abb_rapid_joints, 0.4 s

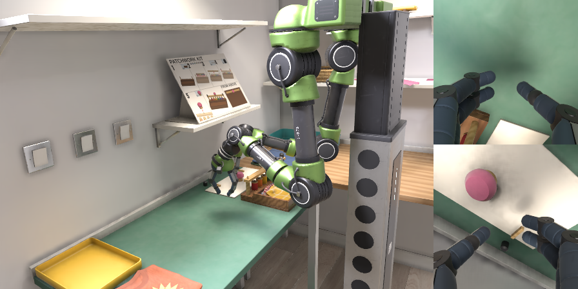R joints -26 3 104 -48 -79 -102, 550 -101 88, 32 -1 -95, -62 75 -22, 40, tips 0 -28 145, 12 28 146, -12 28 146. L joints -16 -16 131 -23 -81 -147, 399 174 113, 1 0 -100, 94 35 1, 27, tips 0 23 146, 12 -21 147, -12 -22 147. Torso joints 635. Base. Camera -361 1193 670, 58 -76 -28, -80 -59 -6
T_ROB_R: MoveAbsJ [-26.4,2.6,103.8,-47.6,-79.4,-102.0], vmax, fine, tool0;
T_ROB_R: g_MoveTo 39.5;
T_ROB_R: Set_thumb [0.0,-28.4,145.4];
T_ROB_R: Set_index [11.5,28.2,146.4];
T_ROB_R: Set_middle [-11.5,28.2,146.4];
T_ROB_L: MoveAbsJ [-16.2,-15.9,130.9,-23.1,-81.3,-146.7], vmax, fine, tool0;
T_ROB_L: g_MoveTo 27.2;
T_ROB_L: Set_thumb [0.0,22.9,145.5];
T_ROB_L: Set_index [11.5,-21.3,146.6];
T_ROB_L: Set_middle [-11.5,-21.7,146.7];
Set_torso [634.9];
Set_base [0.0,0.0,0.0];

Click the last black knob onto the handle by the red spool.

T_ROB_R: MoveAbsJ [-27.2,13.3,88.7,-48.3,-81.4,-94.1], vmax, fine, tool0;
T_ROB_R: g_MoveTo 39.4;
T_ROB_R: Set_thumb [0.0,-29.1,145.4];
T_ROB_R: Set_index [11.5,28.0,146.4];
T_ROB_R: Set_middle [-11.5,28.6,146.9];
T_ROB_L: g_MoveTo 26.8;
T_ROB_L: Set_thumb [0.0,22.6,145.5];
T_ROB_L: Set_index [11.5,-21.0,146.6];
T_ROB_L: Set_middle [-11.5,-22.0,146.8];
Set_base [0.2,0.1,0.0];
